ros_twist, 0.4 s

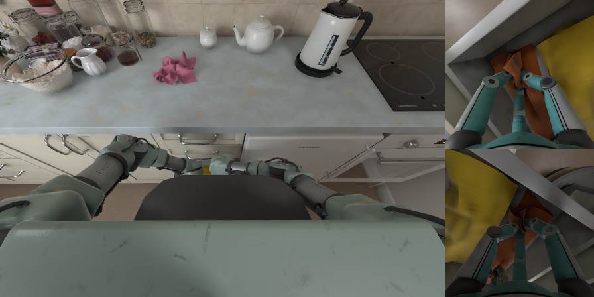R 363 12 510, -5 0 -100, -100 0 5, 0, tips 0 -3 148, 9 8 148, -5 4 148. L 349 190 507, -7 27 -96, 100 2 -7, 1, tips 0 7 147, 8 -5 147, -8 -6 148. Base. Head 0 60. Camera 92 1 1386, 50 0 -87, 0 -100 0

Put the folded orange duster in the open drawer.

right_twist: {linear: {x: 0.009, y: 0.001, z: -0.007}, angular: {x: 0.00, y: -0.03, z: 0.00}}
right_gripper: {position: 0.055}
right_thumb: {thumb_x: 0.000, thumb_y: 0.000, thumb_z: 0.000}
right_index: {index_x: 0.000, index_y: 0.000, index_z: 0.000}
right_middle: {middle_x: 0.000, middle_y: 0.000, middle_z: 0.000}
left_twist: {linear: {x: 0.008, y: 0.000, z: -0.004}, angular: {x: -0.01, y: -0.04, z: -0.02}}
left_gripper: {position: 0.052}
left_thumb: {thumb_x: 0.000, thumb_y: 0.000, thumb_z: 0.000}
left_index: {index_x: 0.000, index_y: 0.000, index_z: 0.000}
left_middle: {middle_x: 0.000, middle_y: 0.000, middle_z: 0.000}
cmd_vel: {linear: {x: 0.000, y: 0.000}, angular: {z: 0.000}}
head: {pan: 0.00, tilt: 0.00}
